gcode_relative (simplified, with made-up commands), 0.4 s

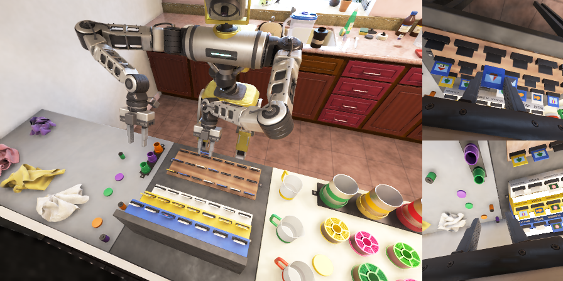R 430 -225 180, 50 0 -87, 0 100 0, 46. L 312 -9 47, 46 0 -89, 1 100 0, 38. Base. Camera 768 196 714, -60 -23 -76, -32 95 -3

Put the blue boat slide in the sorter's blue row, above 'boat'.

T1 G91 G1 X-6.2 Y85.9 Z-17.6 A0.0 B-0.8 C-0.1 S46.2
T2 G91 G1 X62.2 Y48.6 Z42.7 A0.0 B0.0 C0.0 S34.3
